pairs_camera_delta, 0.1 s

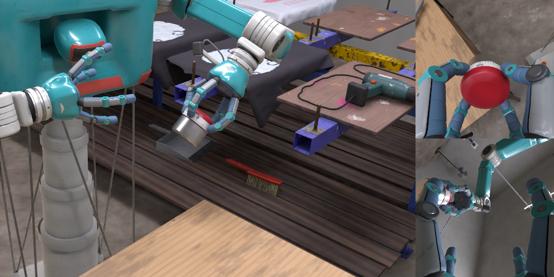R -183 -99 1050, 79 -29 54, 1 -87 -49, 126, tips 0 -72 123, 72 0 123, 0 72 123, -72 0 123. L -16 -38 1105, -60 80 -8, -72 -49 49, 54, tips 0 35 122, 34 0 123, 0 -33 123, -33 0 123. Camera 654, 7 -89 -45

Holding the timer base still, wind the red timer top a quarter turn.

R: position x=+0 y=+0 z=+0 thumb thumb_x=+0 thumb_y=-1 thumb_z=+0 index index_x=+0 index_y=+0 index_z=+0 middle middle_x=+0 middle_y=+0 middle_z=+1 ring ring_x=+0 ring_y=+0 ring_z=+1 | L: position x=+6 y=+25 z=-7 rotation rx=+5.5 ry=+3.1 rz=-6.3 grip=-15 thumb thumb_x=+0 thumb_y=-26 thumb_z=-10 index index_x=-43 index_y=+0 index_z=-25 middle middle_x=+0 middle_y=+42 middle_z=-25 ring ring_x=+42 ring_y=+0 ring_z=-25
